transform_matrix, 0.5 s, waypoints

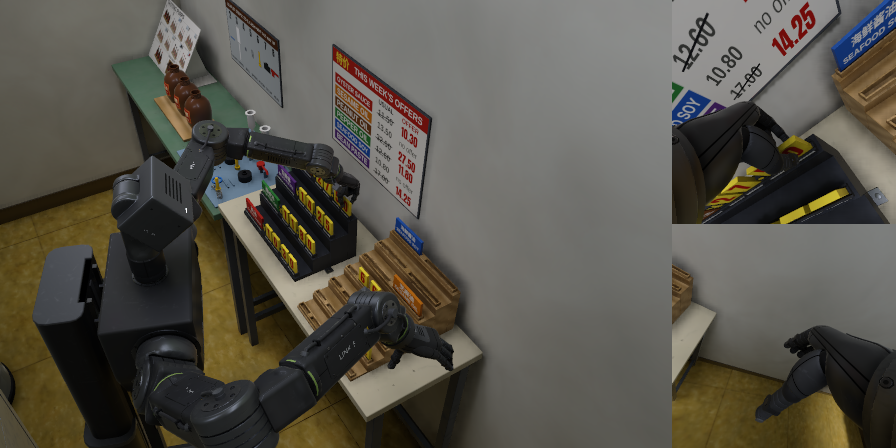R 528 -226 406, 0 0 -100, 100 0 0, 81, tips 13 -10 103, 18 89 104, 3 90 105, -11 90 102, -24 88 86. L 540 477 205, -6 -2 -100, -91 -40 6, 10, tips 12 -23 105, 13 -55 105, 6 -37 61, -9 -34 54, -18 -33 49. Base. Camera 251 -849 1344, 14 73 -67, 98 -19 0
right matrix: -0.001 1.000 -0.001 0.528 1.000 0.001 0.000 -0.226 0.000 -0.001 -1.000 0.406; gripper: 0.081; thumb: 0.013 -0.010 0.103; index: 0.018 0.089 0.104; middle: 0.003 0.090 0.105; ring: -0.011 0.090 0.102; little: -0.024 0.088 0.086
left matrix: 0.400 -0.915 -0.061 0.540 -0.917 -0.399 -0.019 0.477 -0.007 0.063 -0.998 0.205; gripper: 0.010; thumb: 0.012 -0.023 0.105; index: 0.013 -0.055 0.105; middle: 0.006 -0.037 0.061; ring: -0.009 -0.034 0.054; little: -0.018 -0.033 0.049
base: 0.000 0.000 0.000

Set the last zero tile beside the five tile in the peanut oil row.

right matrix: -0.001 1.000 -0.001 0.528 1.000 0.001 0.001 -0.226 0.001 -0.001 -1.000 0.406
left matrix: 0.400 -0.915 -0.061 0.532 -0.917 -0.399 -0.019 0.479 -0.007 0.063 -0.998 0.268; gripper: 0.034; thumb: 0.012 -0.005 0.105; index: 0.013 -0.074 0.105; little: -0.017 -0.033 0.050
